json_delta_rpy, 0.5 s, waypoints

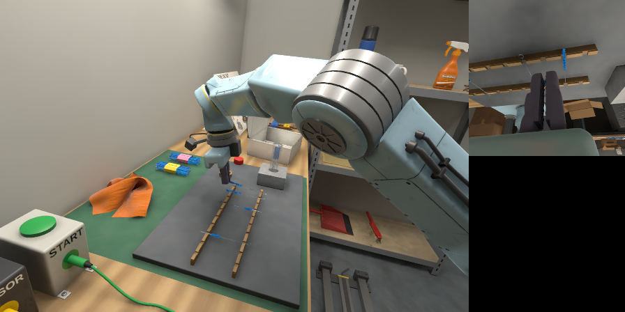R 583 -211 76, -21 2 -98, 2 -100 -3, 4. Base. Camera 451 318 364, 20 -90 -39, -96 -25 10

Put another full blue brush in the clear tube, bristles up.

{"arm": {"position": {"x": -44.9, "y": -46.1, "z": 109.6}, "rotation": {"roll": 5.6, "pitch": -32.7, "yaw": 5.9}, "grip": 0.00}, "base": {"forward": 0.0, "left": -0.1, "turn_left": 0.0}}
